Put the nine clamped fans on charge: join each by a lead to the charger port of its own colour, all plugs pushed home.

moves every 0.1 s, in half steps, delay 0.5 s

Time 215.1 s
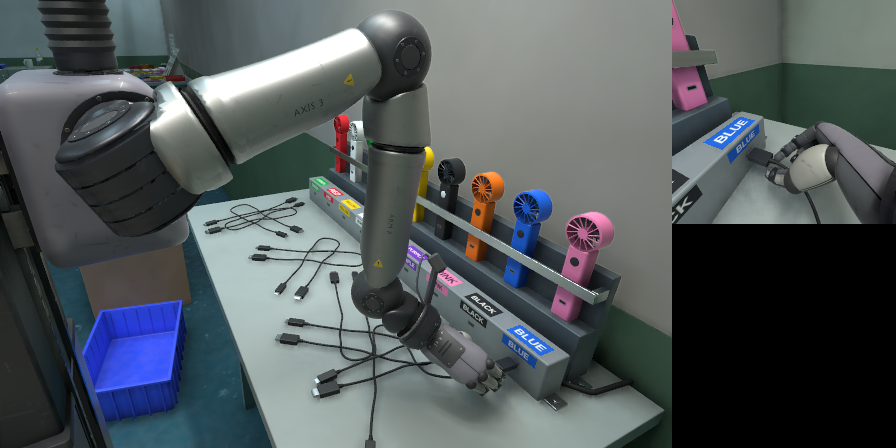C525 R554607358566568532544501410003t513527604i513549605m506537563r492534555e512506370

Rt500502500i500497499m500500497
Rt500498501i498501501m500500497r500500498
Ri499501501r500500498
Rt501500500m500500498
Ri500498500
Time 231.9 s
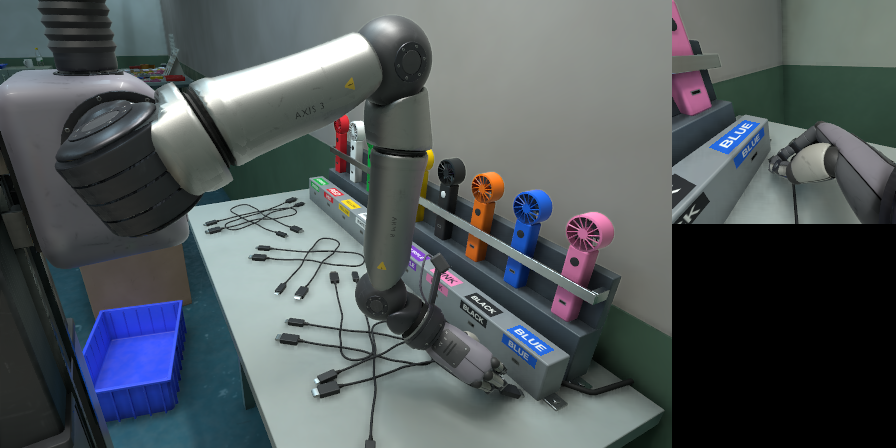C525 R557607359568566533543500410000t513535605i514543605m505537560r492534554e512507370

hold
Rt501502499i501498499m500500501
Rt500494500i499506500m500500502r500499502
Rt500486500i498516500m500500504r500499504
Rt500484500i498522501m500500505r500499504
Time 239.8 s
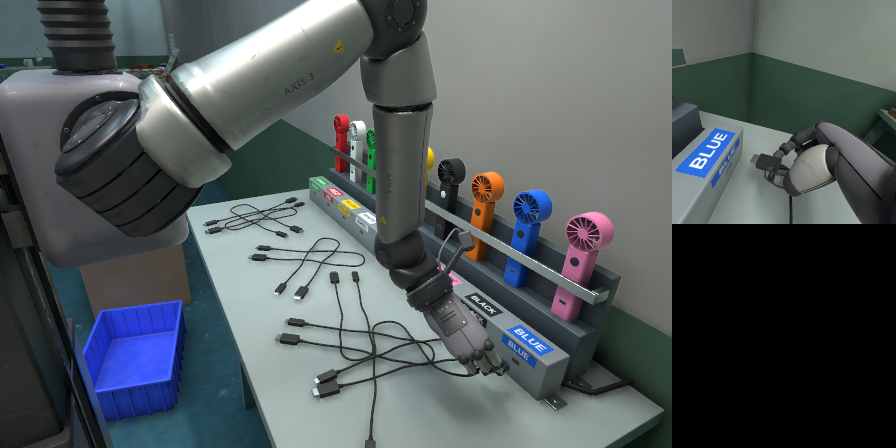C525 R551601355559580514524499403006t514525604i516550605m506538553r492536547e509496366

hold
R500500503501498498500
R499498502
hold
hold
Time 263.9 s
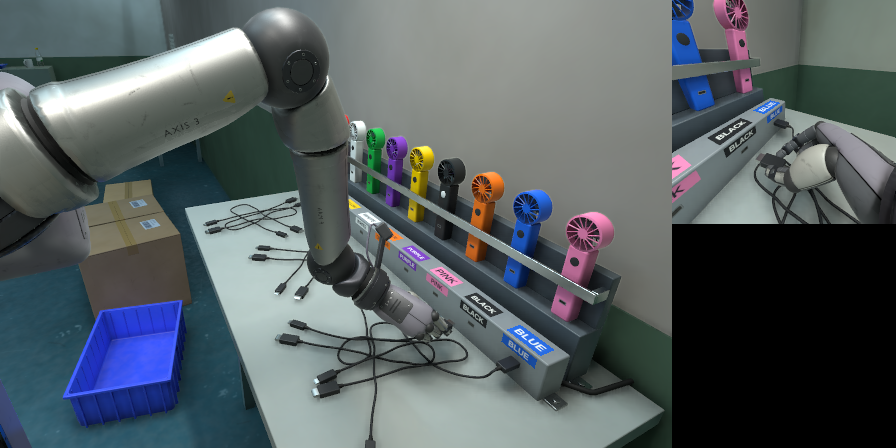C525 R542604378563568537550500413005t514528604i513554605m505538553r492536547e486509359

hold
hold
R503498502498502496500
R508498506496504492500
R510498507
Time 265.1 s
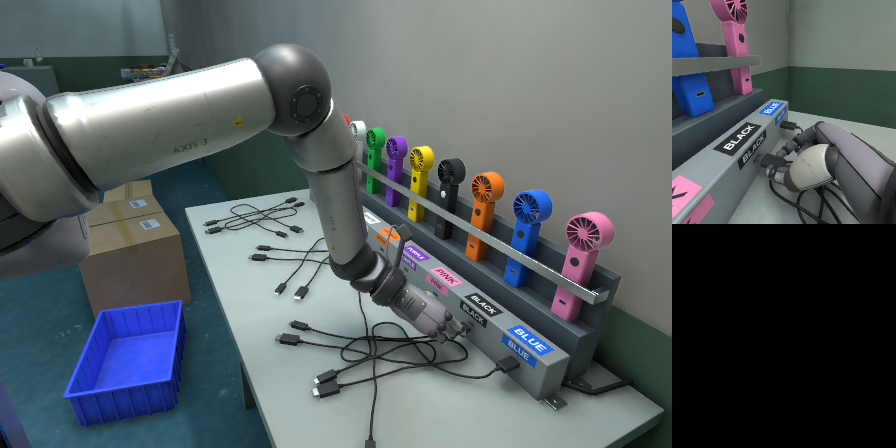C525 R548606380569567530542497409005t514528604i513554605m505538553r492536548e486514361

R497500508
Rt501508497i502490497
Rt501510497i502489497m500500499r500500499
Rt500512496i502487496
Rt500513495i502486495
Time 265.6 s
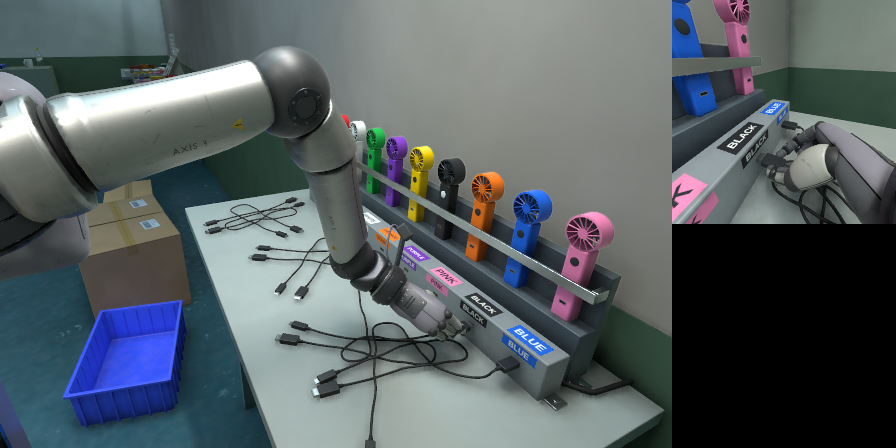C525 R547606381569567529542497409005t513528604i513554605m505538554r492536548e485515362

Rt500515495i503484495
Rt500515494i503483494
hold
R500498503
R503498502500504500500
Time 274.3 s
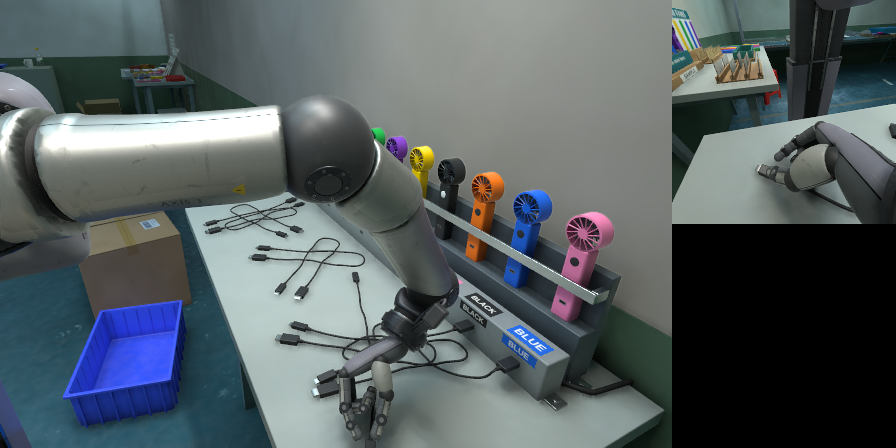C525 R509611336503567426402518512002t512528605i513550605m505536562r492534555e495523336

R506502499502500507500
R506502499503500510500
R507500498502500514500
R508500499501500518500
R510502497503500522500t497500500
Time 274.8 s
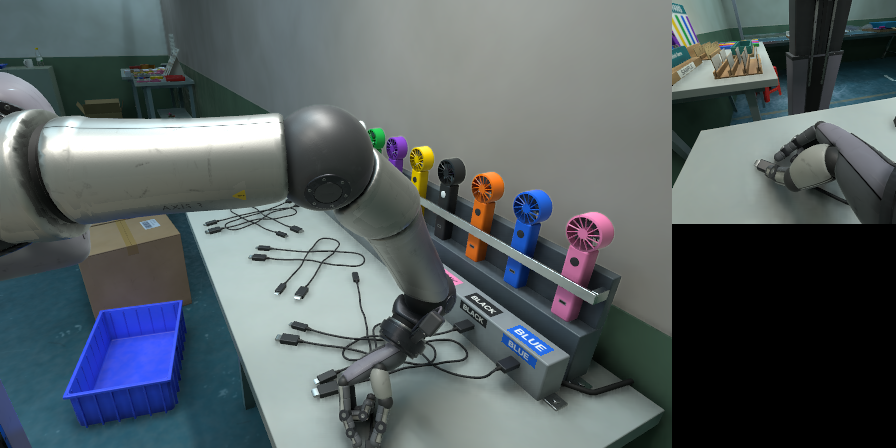C525 R509613336503567426402518512002t514528604i513550605m505536562r492534555e495525337

R511502498502500524500
R508502499503500522500i500496500
R506500499502500517500t499500500i500495500
R504500501i501494500
R503502500500500500500t500504499i501496499
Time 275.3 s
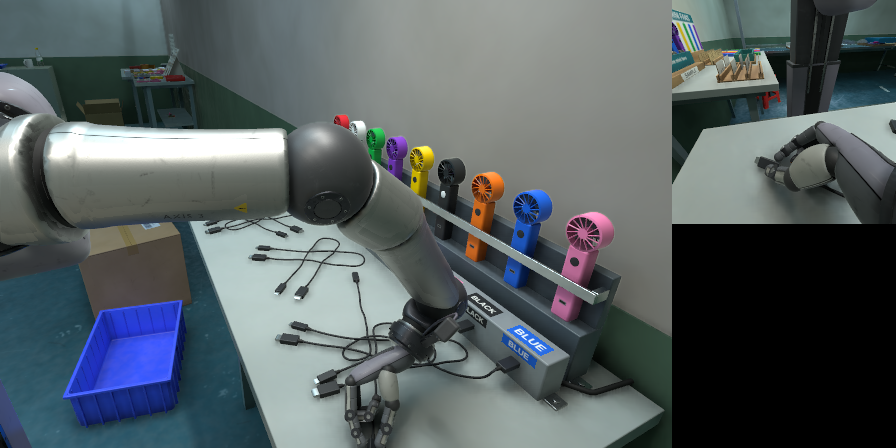C525 R511613336496568427401508513002t514528605i513550605m505536562r492534555e495530338

R502502501499500494500t500509498i501493497m500500498r500500499
R500498500t500513496i502489495m500500497r500500497
R498494499499500494500t500514495i502486494
R498488499500500497500m500500497
R497484500t500509497i501491497m500500497r500500498
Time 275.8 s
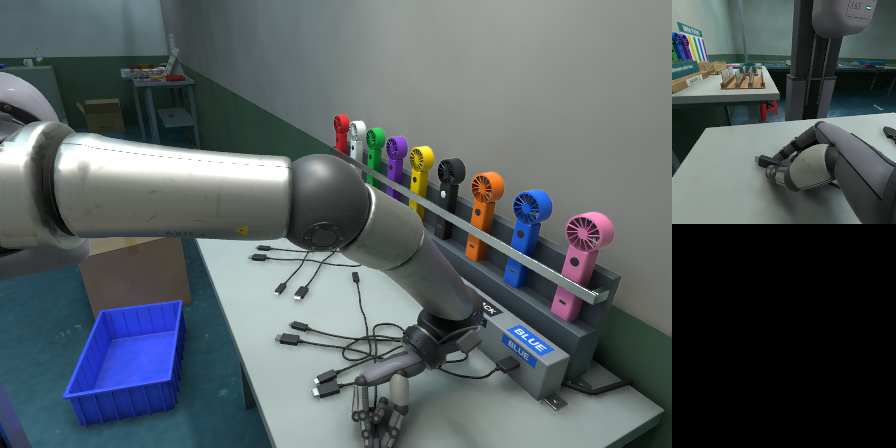C525 R512613335489568428401497513000t514529604i514547606m505536562r492534555e495536339

R497478500t500506498i501494498r500500498
R499478502m500500497r500500498
R497482500r500501498
hold
hold
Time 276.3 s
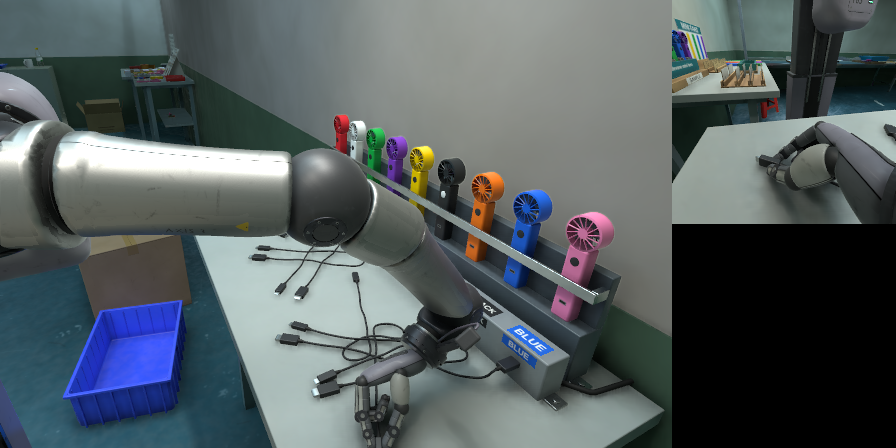C525 R513612335491569428401500513000t513530604i513546605m505537558r492534552e495534338

hold
hold
R501492506505490494500
R503484510511480486500
R507472518518466476500
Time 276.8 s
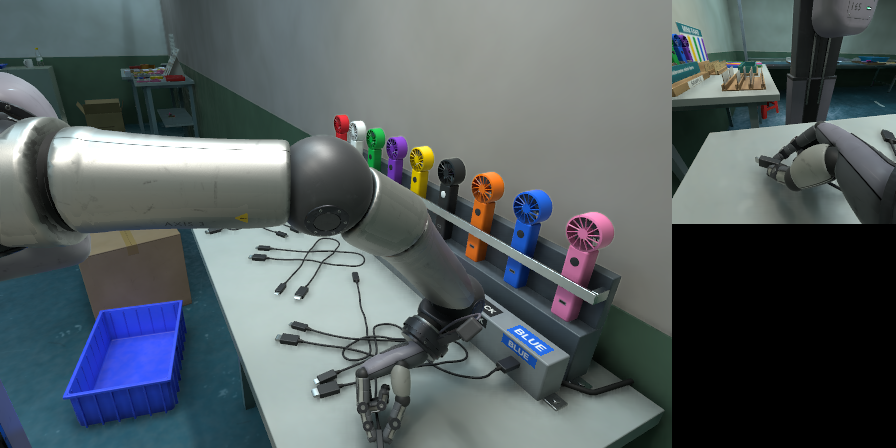C525 R513609335491569428401500513000t512530604i514547605m506537555r492535549e495531338

R509466522526456469500
R511462526531450463500
R514462528535448461500
R515464529536448459500e475402474
R518468529537448461500t501507498i501493498m500501500e473414470
R520472530537450461500i501494498
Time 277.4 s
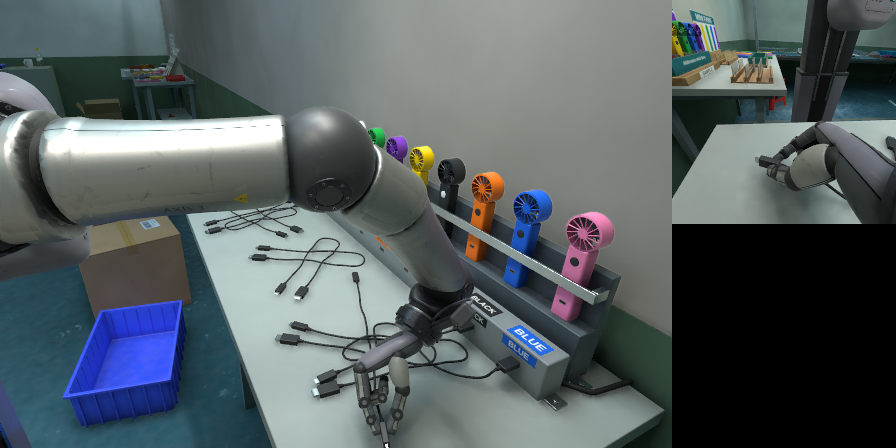C525 R514606337510574434401511497000t512530604i514547605m506537555r492535549e495521336

R523476532540452460500
R526480535540452460500
R529482537542454461500
R531482539543454463500
R533482543547454465500
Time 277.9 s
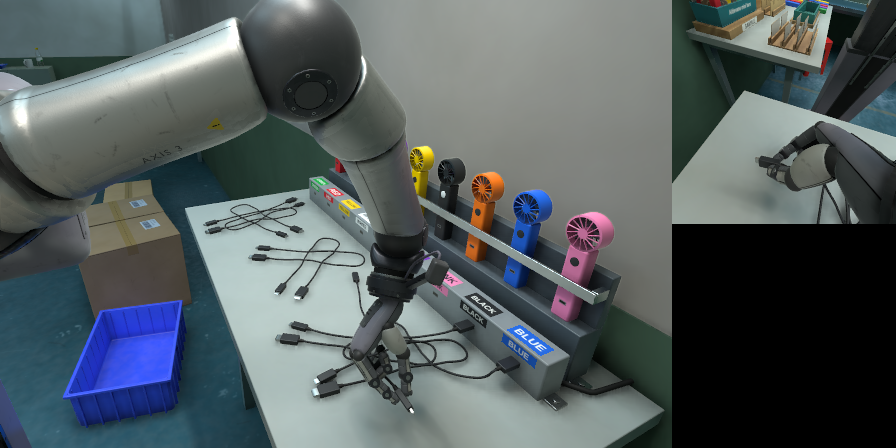C525 R520600344552578466415543468000t512530604i513547606m506537555r492535549e490501330

R538484546548454466500
R540484550550454467500
R546482555550452470500i501493498
R553480560550452473500t501509498i501492497r500501499
R561478566549450475500t502510497i502490496m500500499
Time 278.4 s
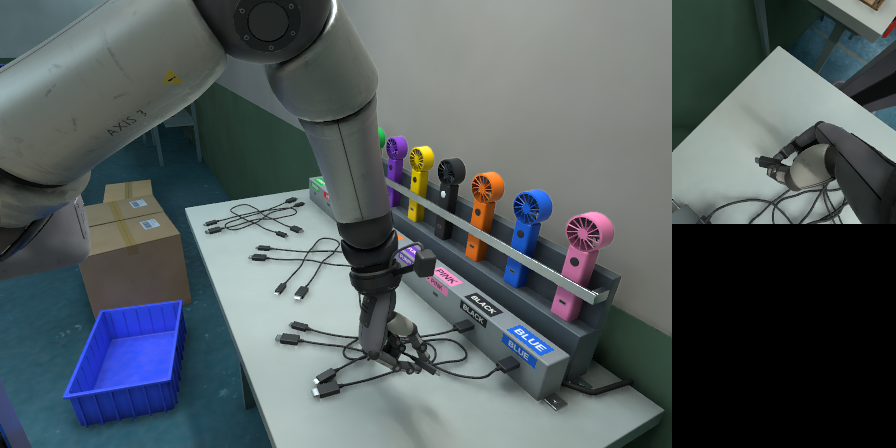C525 R528596353577563511444574463000t512530604i514547606m506537555r492535549e485492322

R570476570548448476500t502511497i502489496m500500498r500501498
R582474574543442480500t502512496i502488496
R592474577538440483500t502514495i502487495
R594480571527442488500
R590488560516448489500
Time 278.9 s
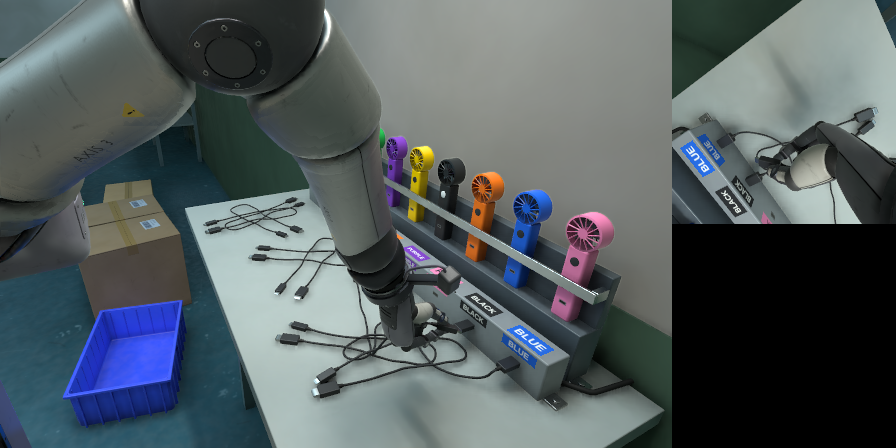C525 R538591366576534556472594480000t512530604i514546605m506538555r492536549e486499306

R575494544507458490500
R554496531503468492500
R530498517
R511496508500492497500
Rt502510497i502491496m500500499
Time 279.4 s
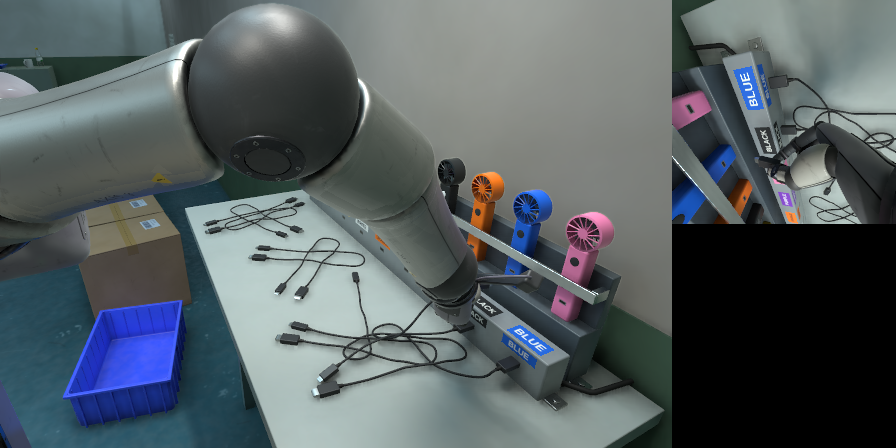C525 R555587382548510587487599496000t512530604i514546606m506537553r492536547e491509312

Rt501507498i501494498
Rm500500501r500500501
Rm500500502
Rr500499501
hold
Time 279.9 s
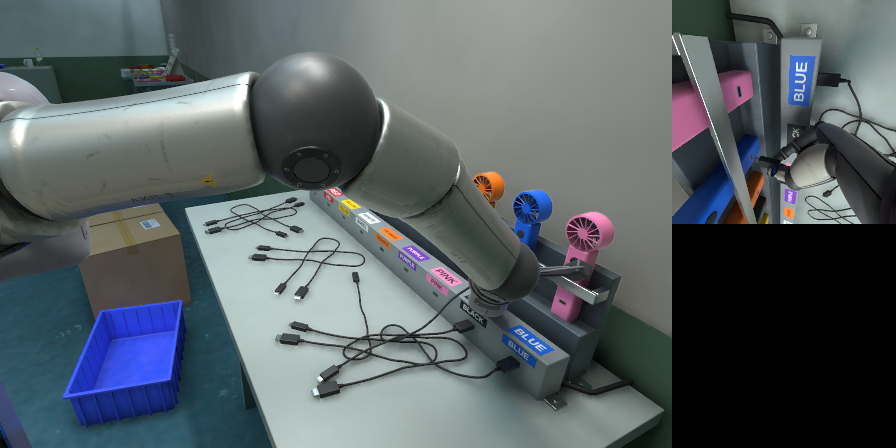C525 R562586386536507593491599496000t512530604i514546605m506538553r492536547e494513321

hold
R496498502
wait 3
R503500502501496506500
R508502503502492511500
R508502503502492511500
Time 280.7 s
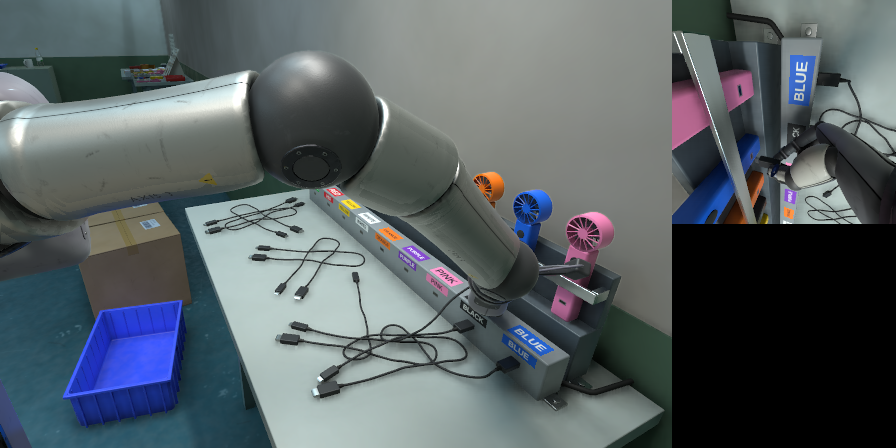C525 R562586386536507593491599496000t512530604i514547606m506538555r492535549e494513321

R506500505501496508500
hold
R502498501
R500494500
R500492500
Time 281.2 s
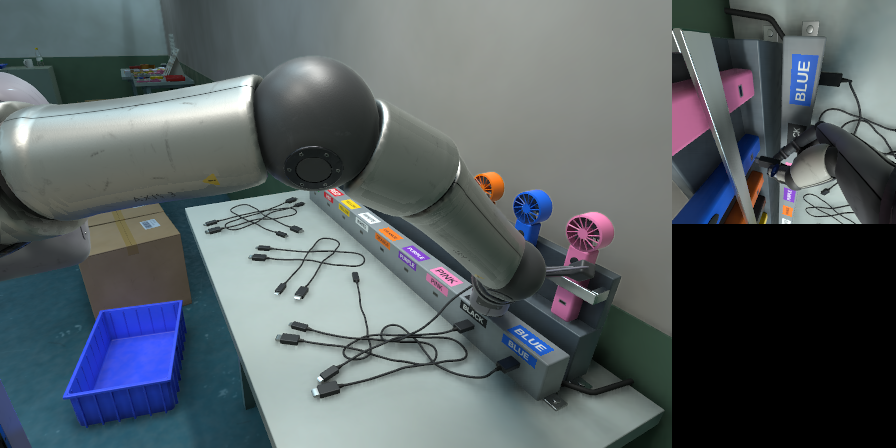C525 R563587387532508594486599496000t512530604i514547606m506538555r492535549e495515324

R499490502
hold
R499492502
hold
R499496502
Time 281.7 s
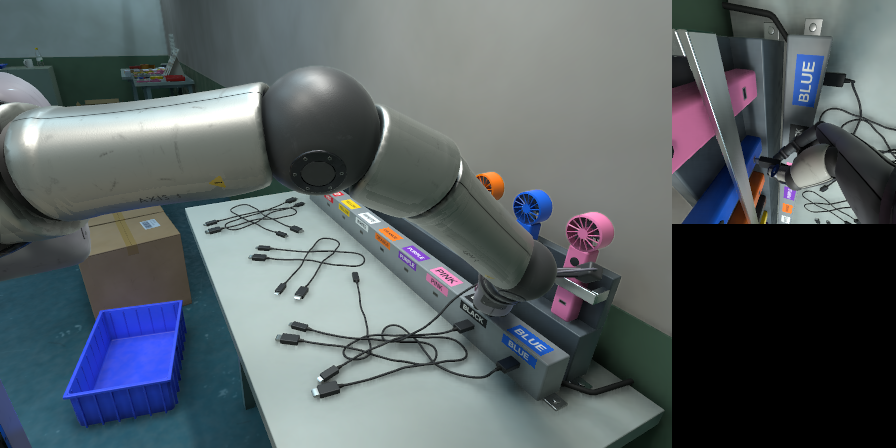C525 R564587387532509594485599496000t511530604i514547606m506538555r492535549e495516325

Rt501508498i501491497
Rt501507498i501493497
Rt501508498i501491497
R500498503t502510497i502489496m500500499r500501499
R502500504503500500500t501507498i501493498
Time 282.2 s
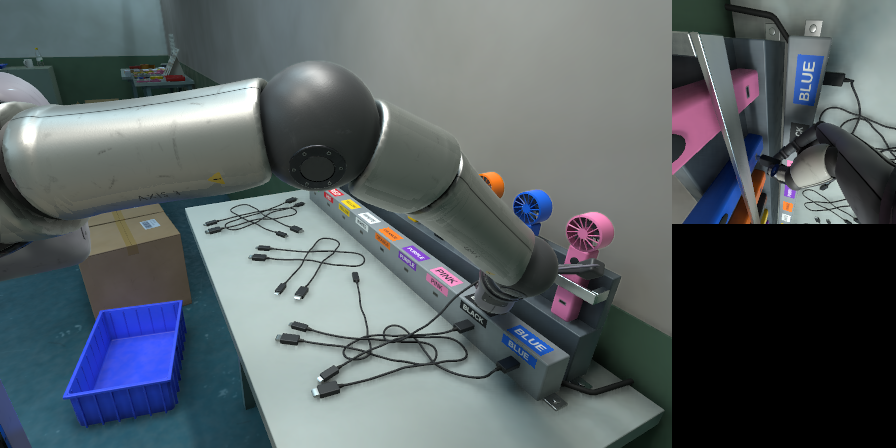C525 R564586387532509594485599496000t512530604i514547606m506538555r492535548e495515325

R504500505504500501500i501492498m500499500r499500500
R505502504506500502500t502508497i502491497
Rt502510497i502489496m500500499
R503500502t502511496i502488495r500501499
Rt503512496i502487495
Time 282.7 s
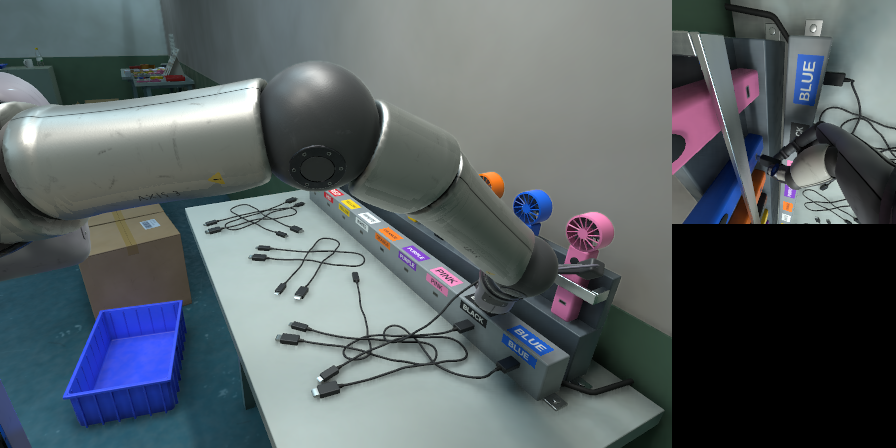C525 R564586387532508594485599496000t512531605i513547606m506538554r492536548e495515325

Rt503514495i503486494
hold
hold
Rt503513496
hold
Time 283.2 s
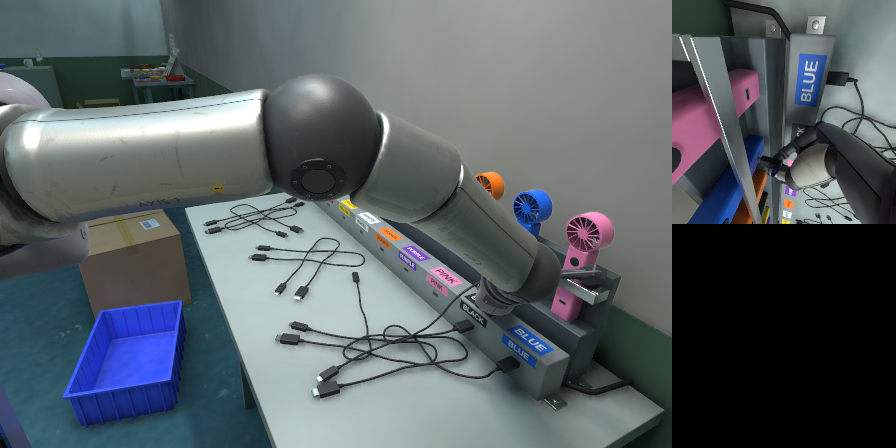C525 R564586387532506595483599499000t511531604i513547606m506537553r491536547e495517325

R502496504t504518493i500480491
R504496505503500500500t505521491i501478489
R505496506t505522491i502477489
R505496506504500501500t505522490
R507496508506500502500
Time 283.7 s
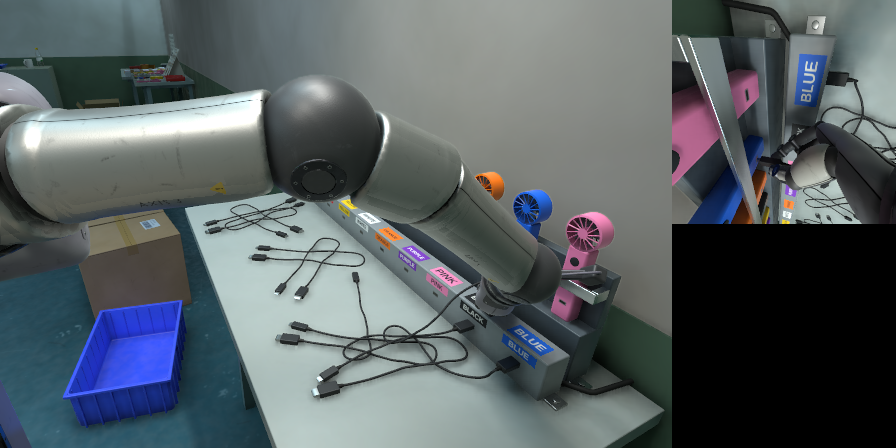C525 R564586387531507595483599499000t511532604i517546606m506537553r491536547e495517325

R510496507508502503500
R511496508508502503500
R514494511508502503500
R515494514509500502500
R516494515509500502500
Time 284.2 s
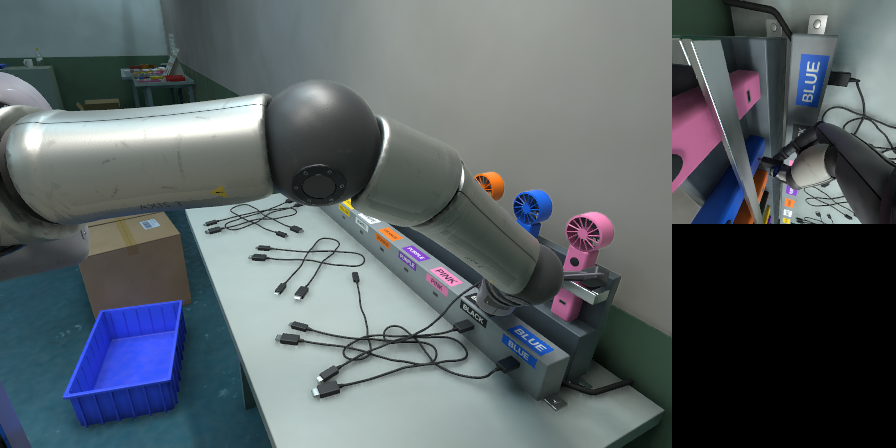C525 R565586387531505595482598501000t509532604i513547606m506537553r491536547e495519325

R516494515
R516494515
R515492516503502500500
hold
R511490516
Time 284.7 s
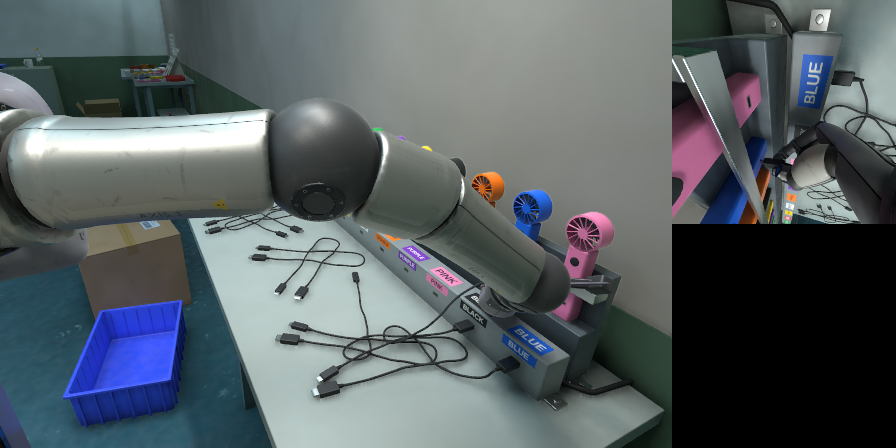C525 R566587387531501595480598506000t506534603i513548606m506537553r491536547e496522326

hold
hold
R507488520506500499500
R505488524509500502500
R508488516512502504500
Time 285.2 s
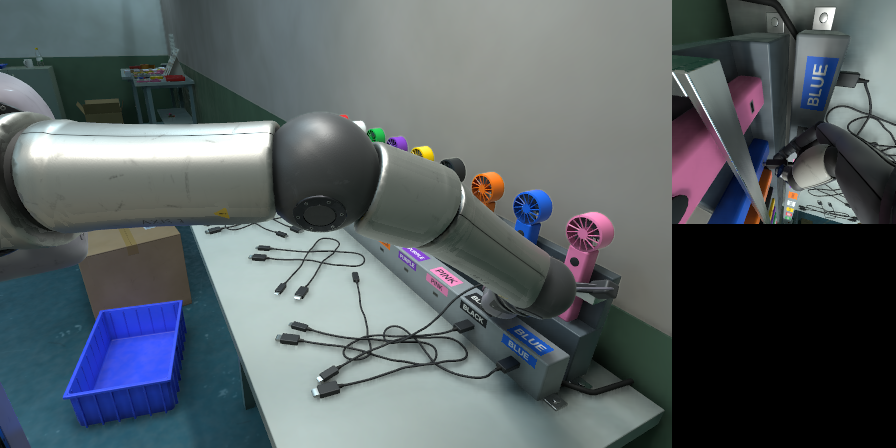C525 R567587387531500595479597507000t504536602i513548606m506537553r491536547e496524326

R512486507512502504500
R512486511513502502500
R507486518512502501500
R506486519510502500500
R508486516
hold
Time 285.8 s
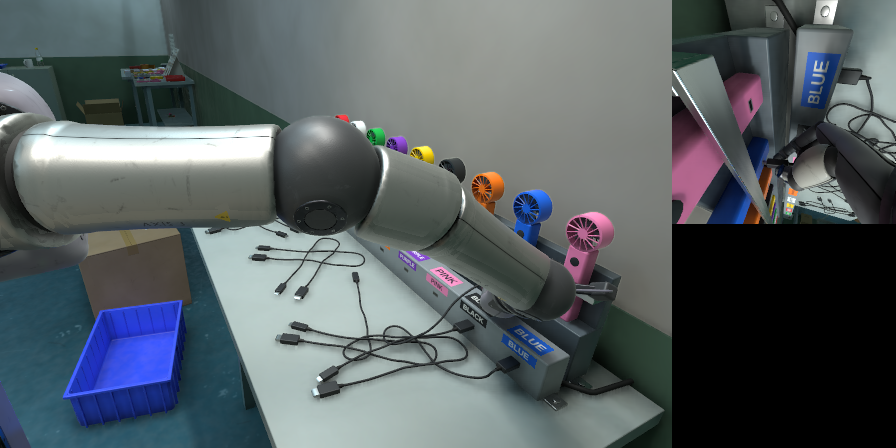C525 R566587388531497595476597511000t504536602i513548606m506537553r491536547e496526326

R510488510
hold
hold
R512488504504500501500
R513488502507500500500
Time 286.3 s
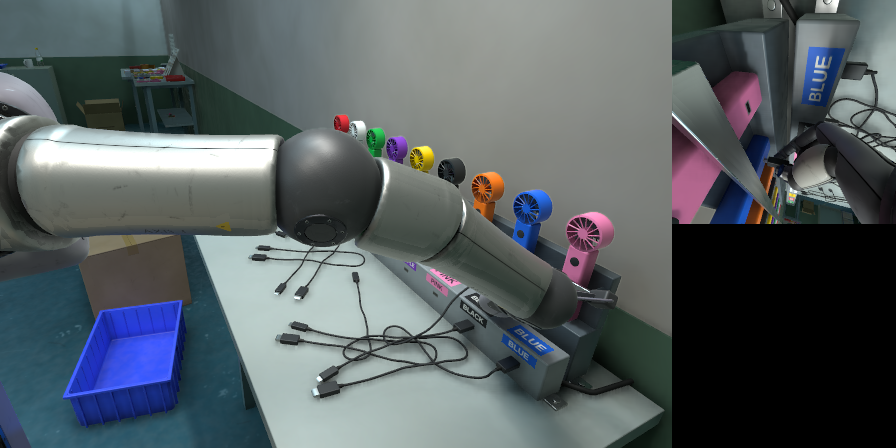C525 R567586388532493595474595516000t504536602i513549606m506537553r491536547e496527326

R511488508509500502500
R507490518509502502500
R509488514509502502500
R512488507509502502500
hold
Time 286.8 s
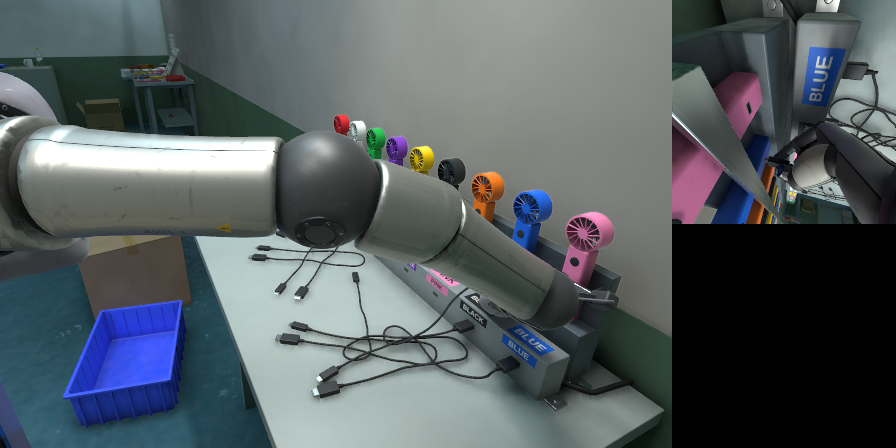C525 R567586388531492595473595517000t504536602i513549607m506537553r491536547e496528326

R511488508
hold
hold
R508488516496502495500
R507486518490502490500
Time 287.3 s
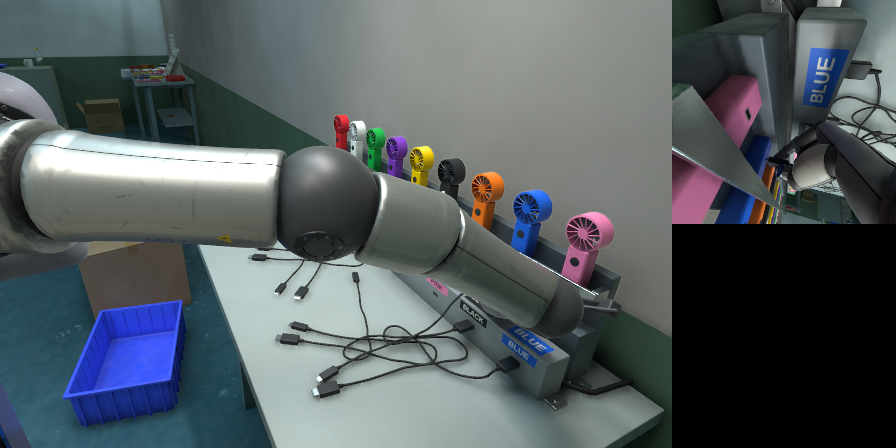C525 R567586388531489594471593521000t504536602i513550607m506537553r491536547e496531326

R510486510486502489500
R515486504486502489500
R512486507487502490500
R510486513489502492500
R508488516492502494500
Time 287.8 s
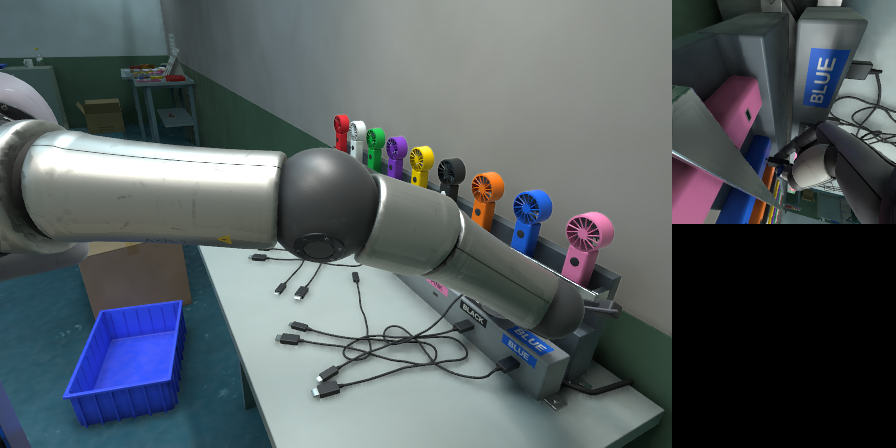C525 R567586388531490594472594519000t504537602i513549607m506537553r491536547e496530326

R510488513
hold
hold
R514488505496502495500
R515488504492502491500
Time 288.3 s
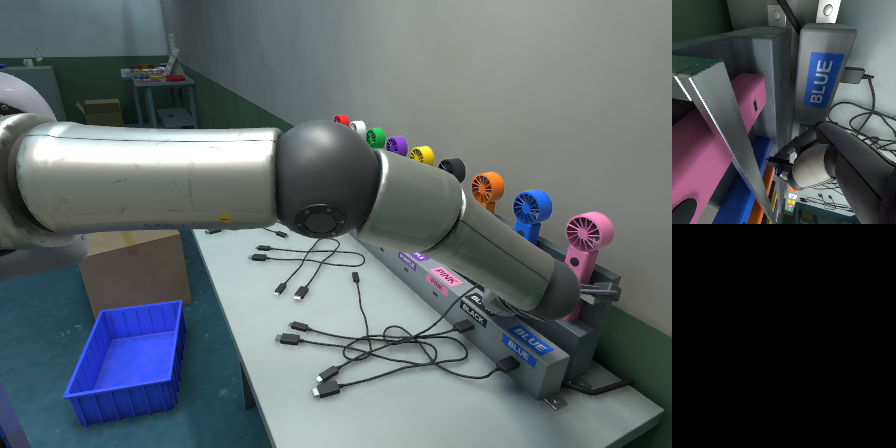C525 R567586388531498595477597509000t504537602i513550607m506537553r491536547e496525327

R512486511490502490500
R508488519489500492500
R510488517489500492500
R513486510490502493500
hold
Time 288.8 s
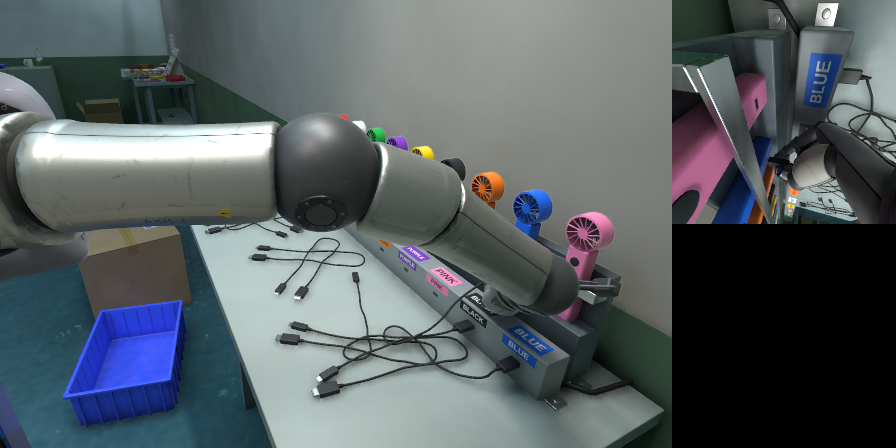C525 R568586387531501595478597506000t504537602i513550607m506537553r491536547e496524327

R512488511
R512490511501502496500
hold
hold
hold
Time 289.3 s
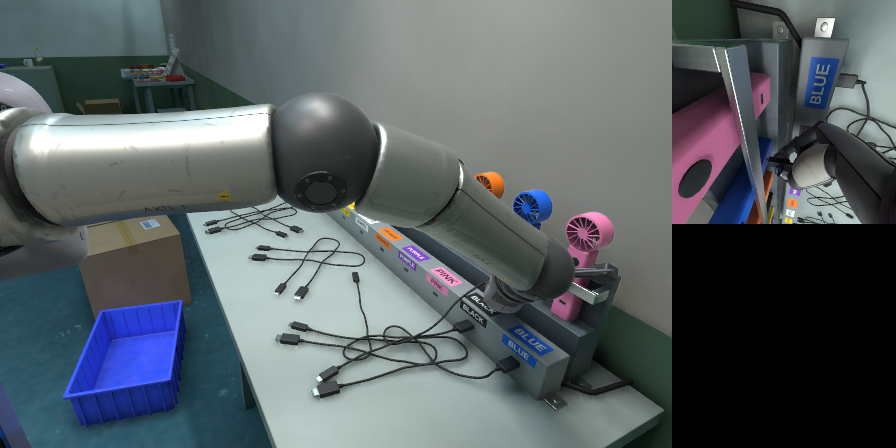C525 R567586388531507595482598498000t505538601i513550607m506537553r491536547e496520328

R511490516506502499500
R510490517510502503500
R512490511515502504500
R515490506515500504500
R514490508513502502500
R511488516513502502500
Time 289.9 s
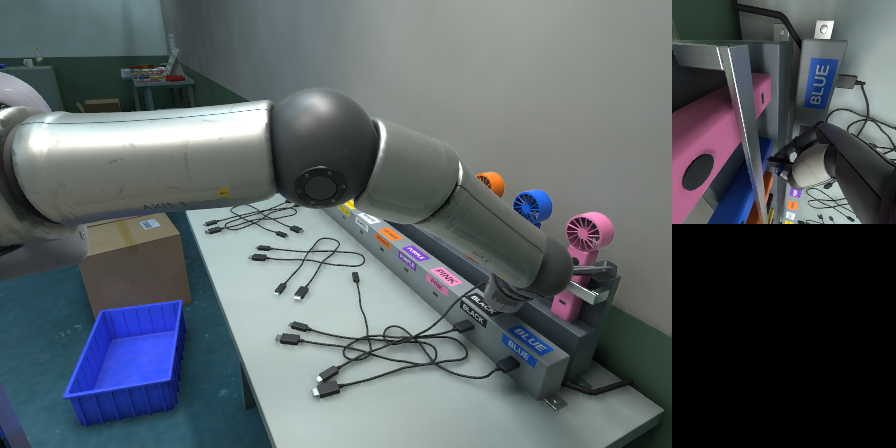C525 R567586388531507595483598498000t505538601i513551607m506537553r491536547e496520328

hold
R510488513
hold
hold
hold
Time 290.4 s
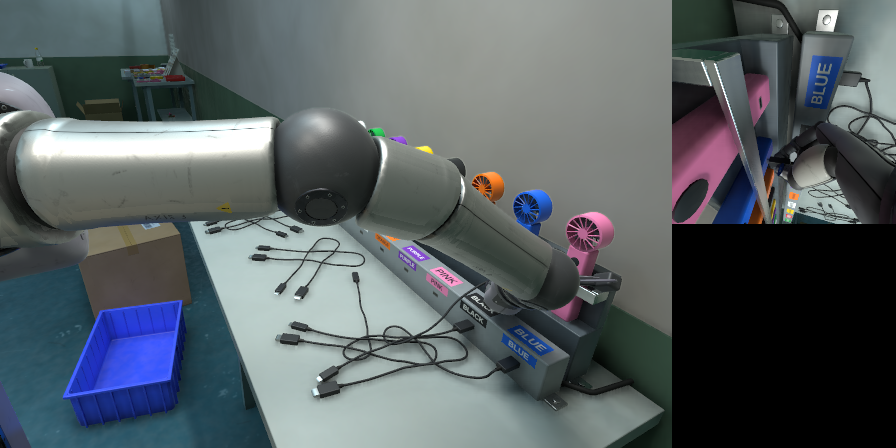C525 R568586388531501595478597506000t505538601i513551607m506537553r491536547e496524327

R510486510
R506490509
R501494508t508512496i504478492
R498498506t502504499i501492498
R494502505t500499500i500501500
Rt500498500i500502500
Rt501497500i500503500
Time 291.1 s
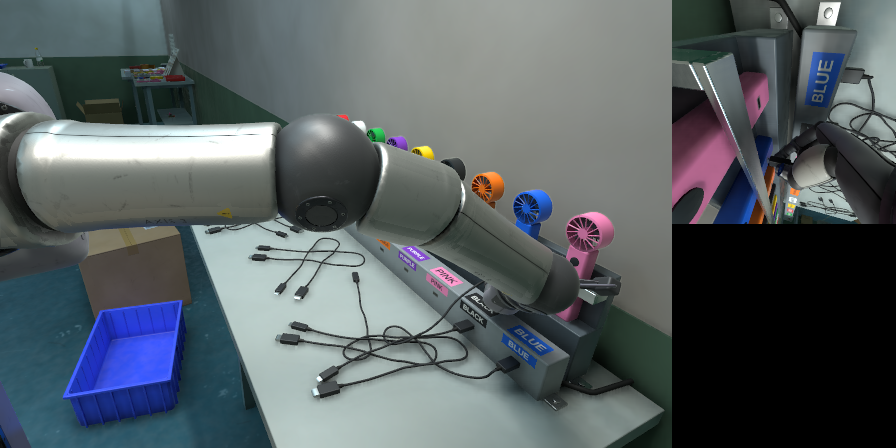C525 R568586388531499595478597508000t505538601i513551607m506537553r491536547e496524327

Rt500496500i499504499
R497500498500500497500t504490501i499506498m500500502r500499504
R491500486494504488500t506491502i500504498m500499506
R482502477490510477500t506492502i500501499m500500505r500499504
R469502471485514466500t504496502m500500503r500499504
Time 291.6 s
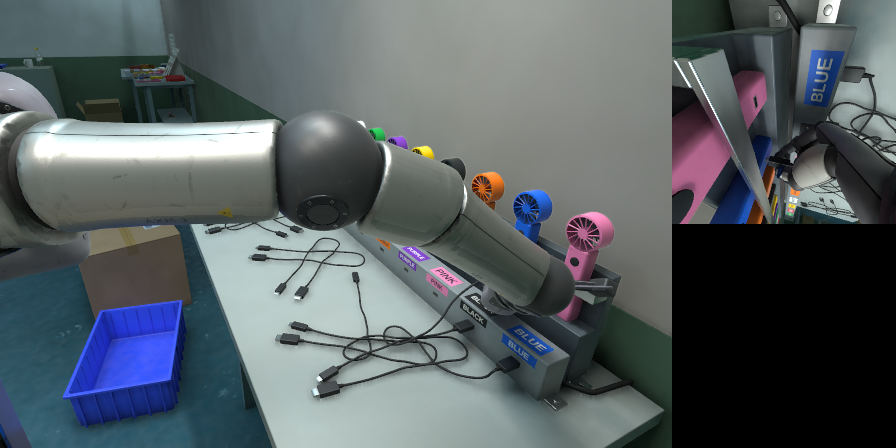C525 R567586389532498595479597509000t504535602i513553607m506537553r491536547e496524326

R459502474484516465500t503497501i500498500m500500502r500499504
R465500483
R478498493492506487500
Rm499500502
Rr500499501
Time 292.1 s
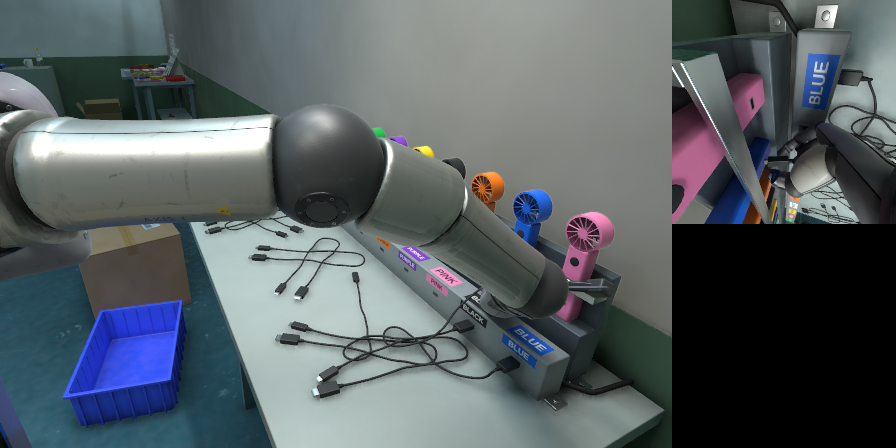C525 R566587386535499594487599506010t510525604i512558605m506537558r491535551e495519320

Rm500500502
Rm500500502
R498498506
R497498518
R496498525
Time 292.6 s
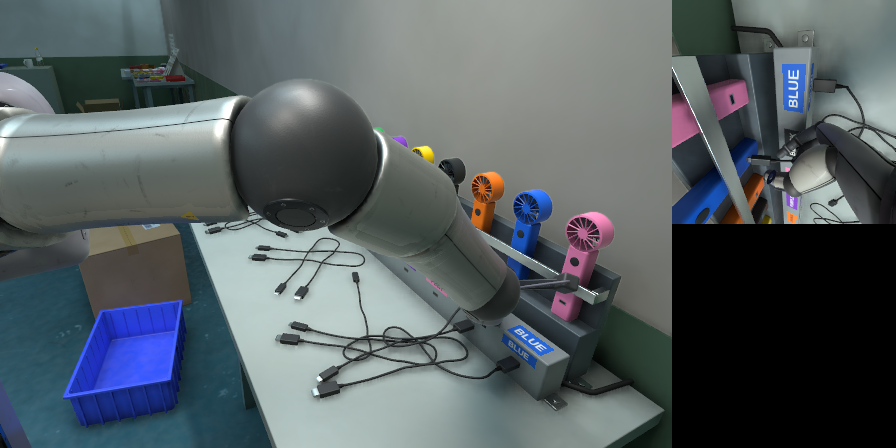C525 R561587383541500591501600500011t512523604i513556605m505536560r491534555e493517312

R495496526
R496496522
hold
hold
hold
Rt500504500i500496500
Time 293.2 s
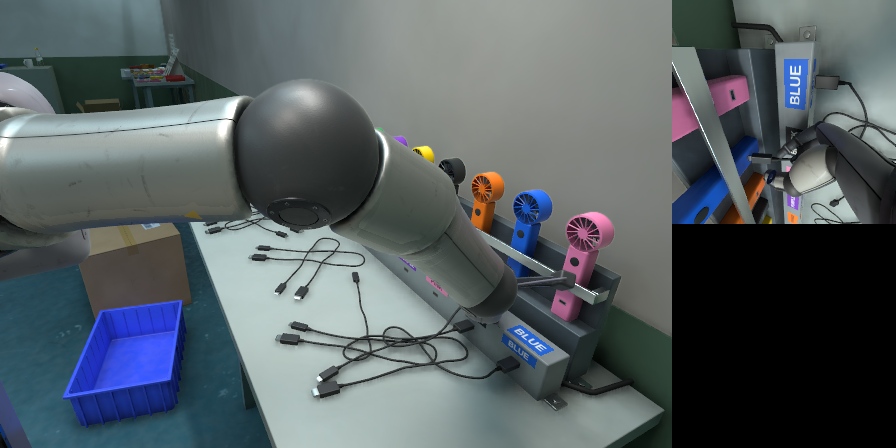C525 R561587386541500591501600500011t512523604i513556605m505536562r491533556e494517314

hold
Rt500504500i500496500
Rt500504500i500495500
Rt500504500
Rt500504500i501495500
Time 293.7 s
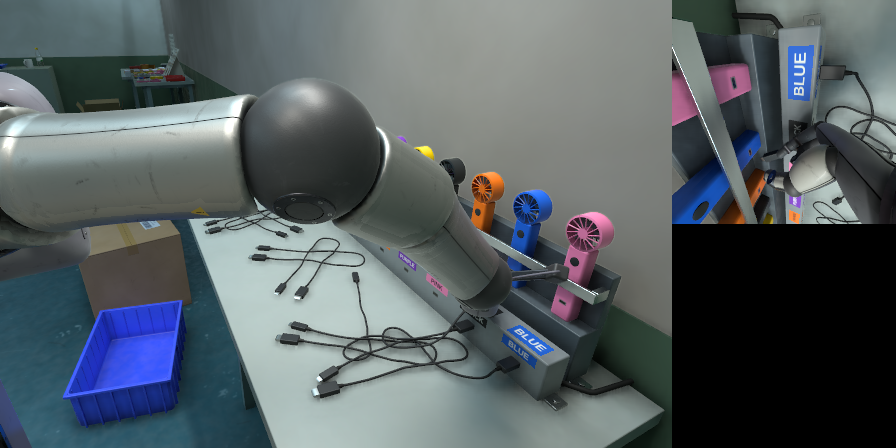C525 R561587388541500591501600500010t512523604i513556605m505536562r491533556e494517315

Rt500504500i501495500
Rt500504500i501495500
Rt500504500i500495500
Rt500504500
Rt500501500
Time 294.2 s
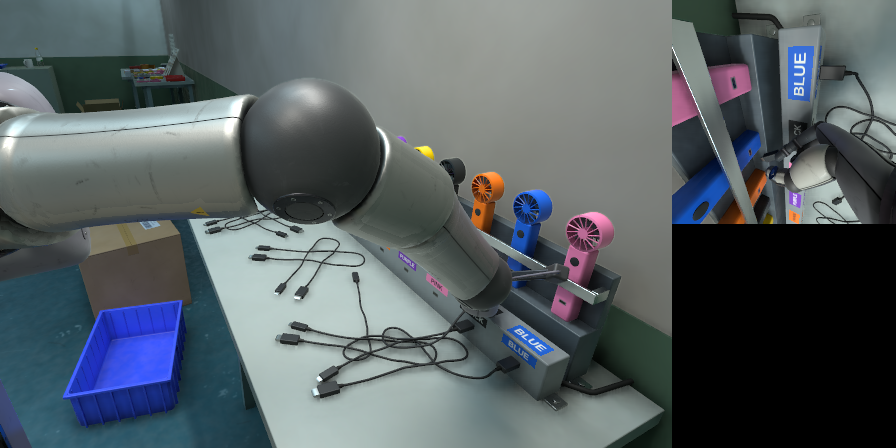C525 R561587388541500591501600500001t513529604i513550605m505536562r491533556e494517315

Rt501507498i502491497m500500499r500500499
Rt502515494i503483493m500500497r501500498
R499498502t502517494i503483493r501500497
R500498503t501507497i501493497m500500497
R503498502t501504499i501496499m500500497r500500498
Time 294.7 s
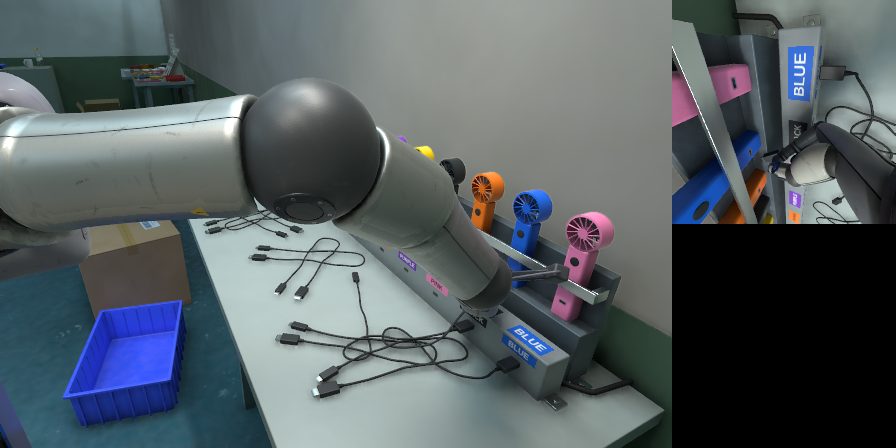C525 R561587388541500591501600500000t513534605i514544606m505536562r491533556e494517315

Rt501502499i500501500r500500498
Rm500500501r499501499
Rt501505499i499500500r500501501
R497498500i500499500m500500503
Rt501506498i501497499m500500501
Rt501506498m500500499r500500499
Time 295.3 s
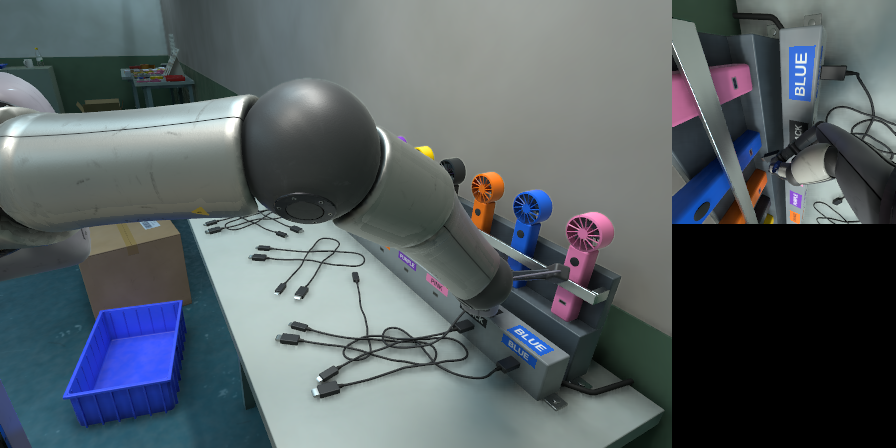C525 R561587388541500591501600500000t512533605i515541605m505536558r492533552e494517315

R500498500
R503496502t500505498m500500498
R505494504
R505494504r500500499
R505494504
R503494502500500500500
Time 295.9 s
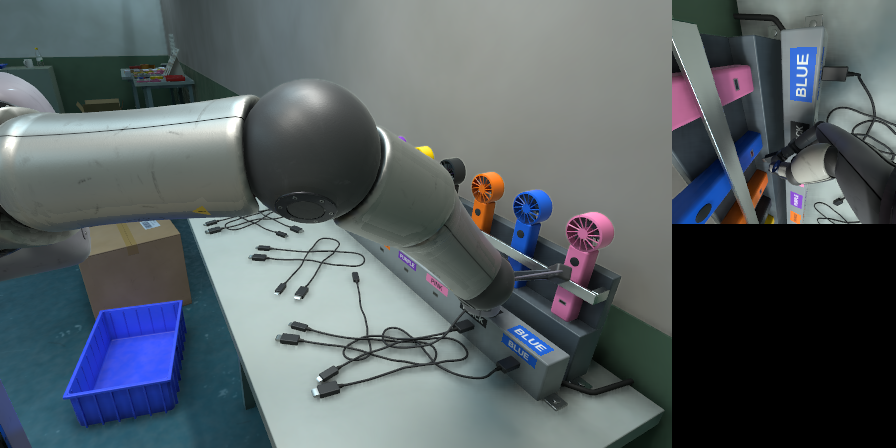C525 R562587388541500591501600500000t512535604i515543606m505536559r492534552e494517315

Ri500496498
Rt501504498
R497498500
hold
Ri500497499
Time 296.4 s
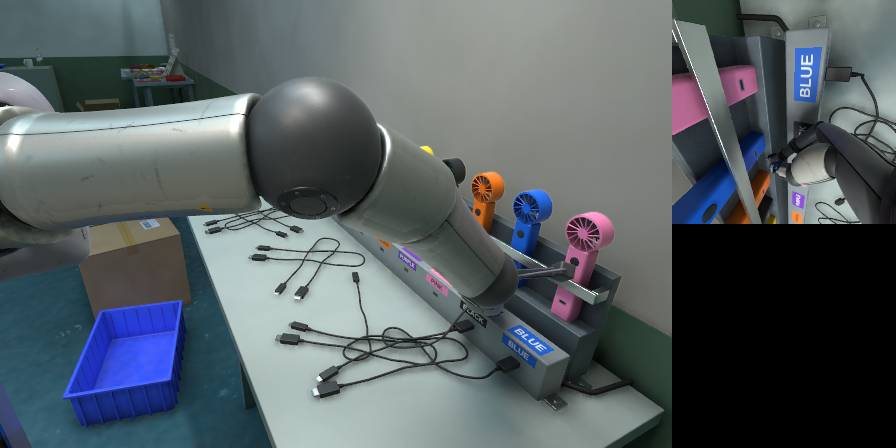C525 R563587388541500591501600500000t512535604i515543606m505536558r492534551e494517317

R497498500498496496500t500502500i500499500
R497496498492490487500t500494500i500506501m500500502r500500502
R498494496488482473500t500485501i499514501m500500504r500500504
R496490495480472460500t500483500i499517500m500500504r500499504
R495488494475466451500i498512500
R493486492470462447500t501494500
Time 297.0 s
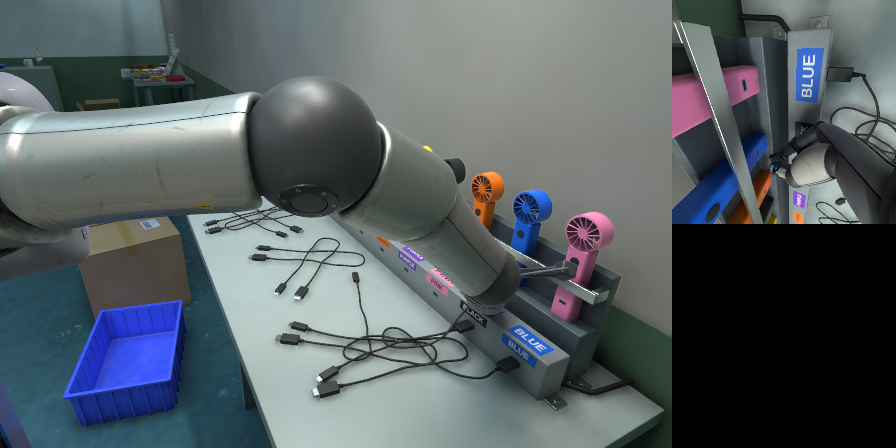C525 R563586388540500591501600500000t512535603i515544605m505536558r492534551e494517317

R493484492468462446500t500499500r500500501
R493482492465464446500i500500499
R490482493463468447500t500501500
R486480495457474447500i499500500
R484482498454482448500i499500500
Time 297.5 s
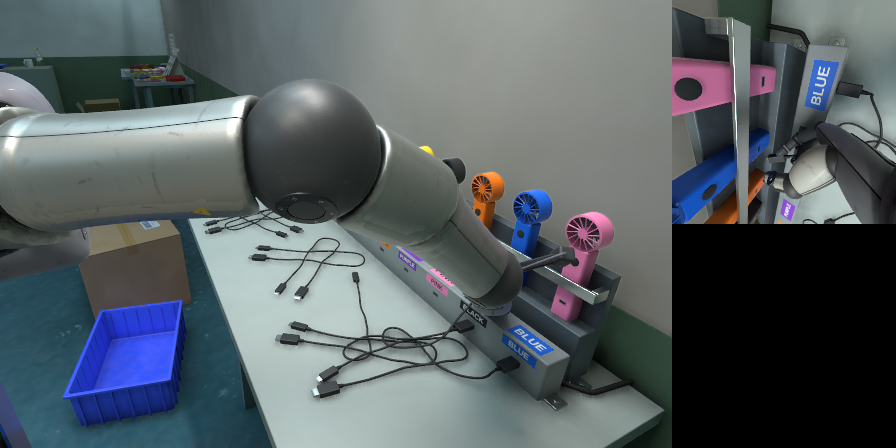C525 R562585388525503597525596490017t512519604i513560606m505536562r492533555e494517314

R482486507450490450500
R482494514448500453500i500499500
R486500519447510455500
R487504520444518458500
R490504520444524458500
